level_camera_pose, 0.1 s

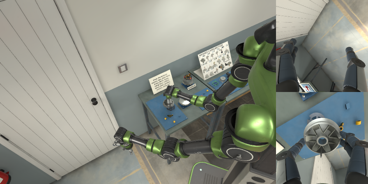R 102 1240 1048, -1 100 0, 12 0 -99, 87, tips 0 -52 146, 12 52 147, -12 52 146. L -296 1165 577, -43 88 20, 79 48 -38, 126, tips 0 75 145, 12 -74 147, -12 -74 147. Base. Camera 2184, -11 71 70, 99 15 0
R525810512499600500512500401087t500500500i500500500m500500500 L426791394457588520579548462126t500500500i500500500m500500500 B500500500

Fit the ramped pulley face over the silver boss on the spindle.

R538802516500600500512500401072t500515500i500488500m500487500
